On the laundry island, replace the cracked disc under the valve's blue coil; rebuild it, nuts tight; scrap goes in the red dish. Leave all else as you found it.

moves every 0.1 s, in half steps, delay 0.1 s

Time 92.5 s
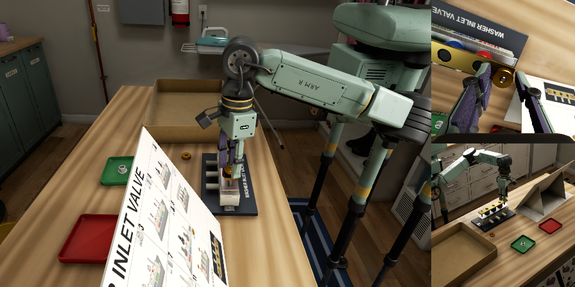C530 R513591381500600500526500403036e599556378

R500500500500616500500e500500500
R500500500500616500500e502496501
R500500500500614500500
R500498500500614500500e502498501
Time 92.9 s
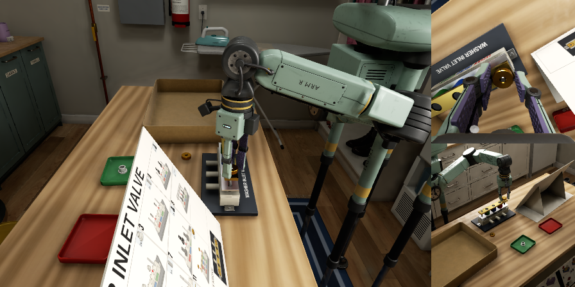C530 R513591381500600500445500417036e600556378

R500500500501614498500e500500500
R500500500500614500500e502496501
R500502500500616500500e500500500
R500500500500616500500e498504499
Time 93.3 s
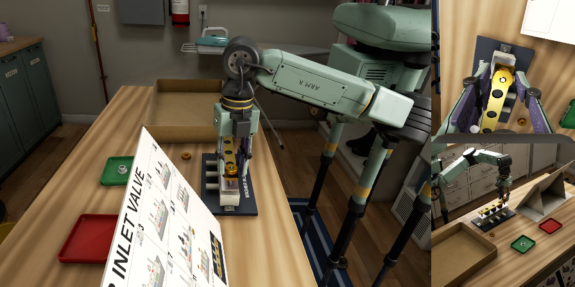C530 R513591381500600500401500485036e600556378

R500500500500614500500e500498500
R500500500500614500500
R500500500500612500500e499496502
R500500500500606500500e499496502
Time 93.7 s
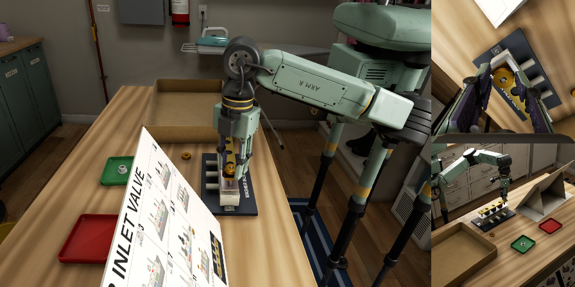C530 R513591381500600500423500563036e600557378

R500500500498568499500
R500500500500528500500
hold
R500500500500500500486
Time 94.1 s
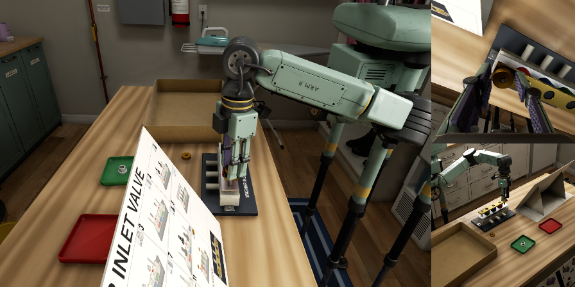C530 R513592381500600500454500589036e599557378

hold
R500500500
hold
hold
